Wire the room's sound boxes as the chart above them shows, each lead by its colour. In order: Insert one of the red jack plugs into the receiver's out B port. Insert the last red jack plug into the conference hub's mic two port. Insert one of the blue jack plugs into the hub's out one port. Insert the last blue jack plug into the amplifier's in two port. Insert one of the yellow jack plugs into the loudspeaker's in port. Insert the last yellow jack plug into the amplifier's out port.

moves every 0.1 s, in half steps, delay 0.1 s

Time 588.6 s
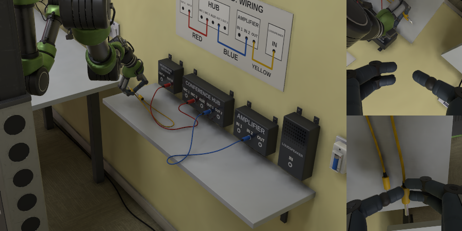C529 R459752741498600505413501450003t500491625i512509629m488513631e444677645 L423699756572566523434553554024t500522629i512480631m488480631e377700664

R500486498
hold
hold
R498488498506500499500
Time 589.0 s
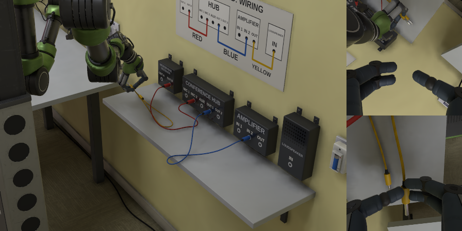C529 R459749741498600505413500450003t500491625i512509629m488513631e444678644 L423699756572566523434553554024t500522629i512480631m488480631e377700664

R498476496516500501500
R497450494528500501500
R495426492536500501500
R493398493540502502500
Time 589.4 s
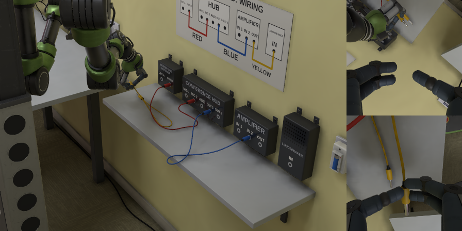C529 R458744741497599515413505450003t500491625i512509629m488513631e443682639 L423699756572566523434553554024t500522629i512480631m488480631e377700664

R491380491541502506500
R491368491537502509500
R491364491535502509500
R491364493533502509500
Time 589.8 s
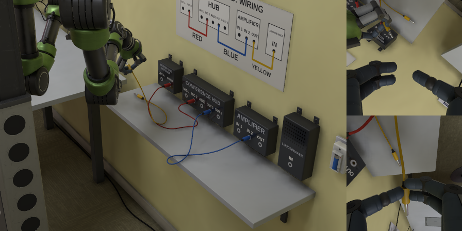C529 R457724741494593537413513453003t500491625i512509629m488513631e443690627 L423699756572566523434553554024t500522629i512480631m488480631e377700664

R491364491531502507500
R493364489531500507500
R496366482529500507500
R507370469529502509500
